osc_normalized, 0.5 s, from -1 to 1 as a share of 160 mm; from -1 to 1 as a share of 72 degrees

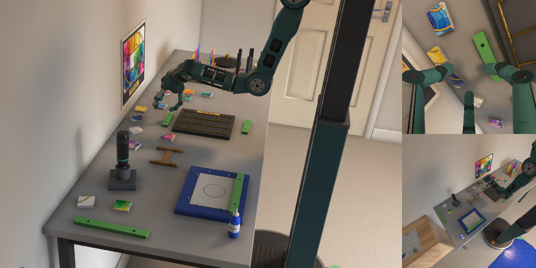R 543 -85 74, 37 -7 -93, -51 82 -26, 60, tips 0 -38 152, 33 19 152, -34 19 152. Base. Camera 35 1629 916, 17 -86 -48, -97 -23 8

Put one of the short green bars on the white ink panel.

[-0.035, 0.025, -0.066, 0.021, 0.114, -0.008, 0.30, 0.000, 0.033, 0.000, -0.030, -0.014, -0.004, 0.024, -0.013, 0.001, 0.000, 0.000, 0.000]
